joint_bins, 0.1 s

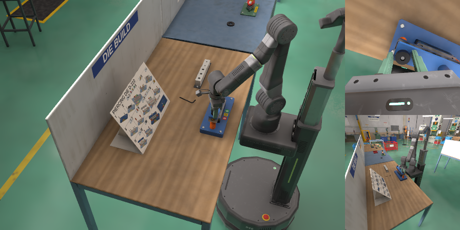R joints -39 11 117 0 52 -167, 324 131 143, 0 0 -100, 45 -89 0, 42. Torso joints 475. Base. Camera 82 1444 1493, 24 -65 -72, -95 -32 -2

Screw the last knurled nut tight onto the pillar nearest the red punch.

128 128 128 128 128 128 5 128 128 128 128
